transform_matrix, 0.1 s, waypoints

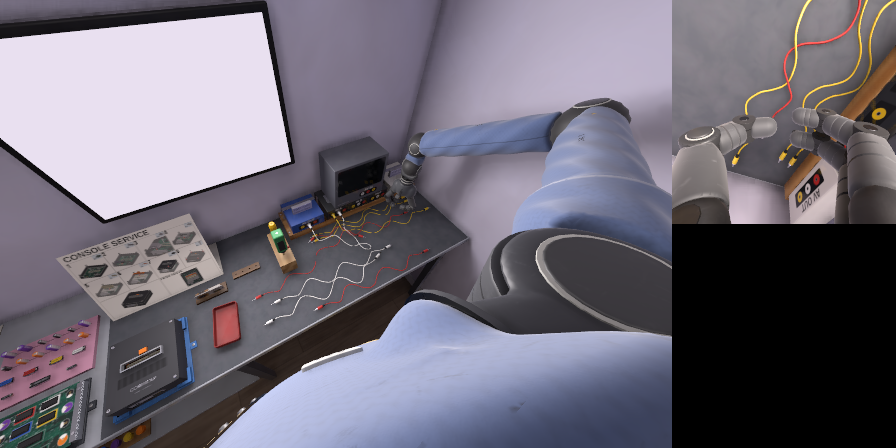R 648 -687 91, 6 -5 -100, 92 40 4, 16, tips 0 -20 158, 15 18 160, -15 18 160. Base. Head -29 52. Camera 121 -47 926, 54 -29 -79, -48 -88 0
matrix: -0.392 0.918 0.061 0.648 0.917 0.395 -0.047 -0.687 -0.067 0.037 -0.997 0.091; gripper: 0.016; thumb: 0.000 -0.020 0.158; index: 0.015 0.018 0.160; middle: -0.015 0.018 0.160
base: 0.000 0.000 0.000
head: -0.499 0.900

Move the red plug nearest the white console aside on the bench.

matrix: -0.190 0.981 0.025 0.645 0.977 0.192 -0.089 -0.737 -0.093 0.008 -0.996 0.069; gripper: 0.017; thumb: 0.000 -0.021 0.159; index: 0.015 0.019 0.160
base: 0.000 0.001 0.000
head: -0.494 0.895
